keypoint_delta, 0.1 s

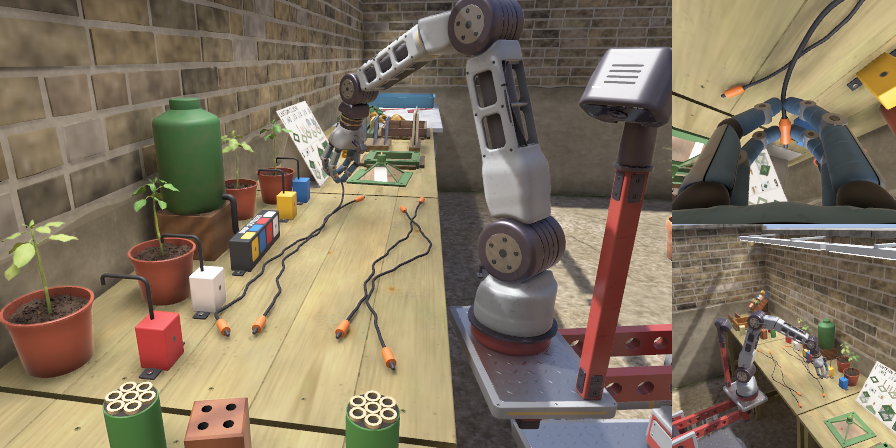R 3 311 1326, -22 94 27, -86 -5 -51, 1, tips 18 -9 148, 18 8 148, -18 13 146, -18 -11 146. Base. Camera 409, 0 33 95, 100 1 0

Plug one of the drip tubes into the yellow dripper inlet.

R508494483495499498505501498t500532479i500456466m500459472r500540472 B500500500
